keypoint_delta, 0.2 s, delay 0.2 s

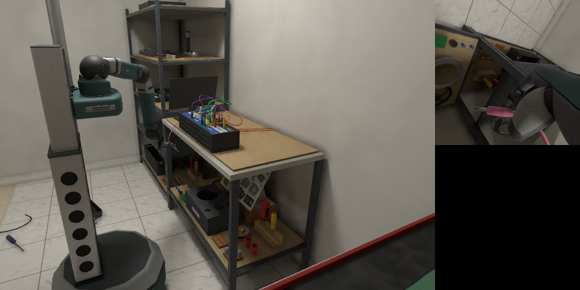R -298 672 1784, 78 37 50, -62 47 63, 13, tips 15 28 124, 15 67 126, 6 43 74. Base. Camera 1339, 0 35 94, 100 0 0

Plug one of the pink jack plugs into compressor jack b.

R500500500496502503503497496t500504500i500495500m500500500 B500500500
